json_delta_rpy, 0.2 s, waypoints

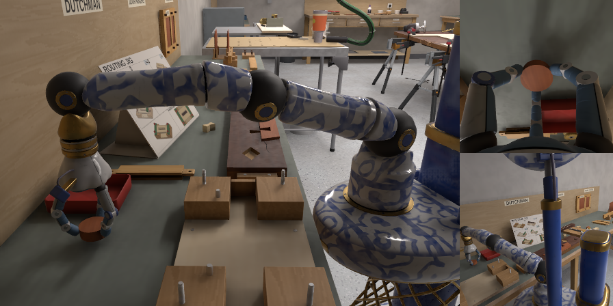R 703 -2 41, 0 0 -100, 63 -78 0, 48, tips 0 -32 146, 29 16 146, -27 15 146. Base. Camera 625 645 444, -26 -88 -40, -96 29 -1

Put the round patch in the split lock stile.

{"arm": {"position": {"x": -35.3, "y": 9.7, "z": 32.3}, "rotation": {"roll": 0.0, "pitch": 0.0, "yaw": -2.6}, "grip": 0.24, "thumb": {"thumb_x": 0.0, "thumb_y": 7.9, "thumb_z": -1.9}, "index": {"index_x": -10.1, "index_y": -5.5, "index_z": -3.0}, "middle": {"middle_x": 10.2, "middle_y": -5.9, "middle_z": -3.6}}}
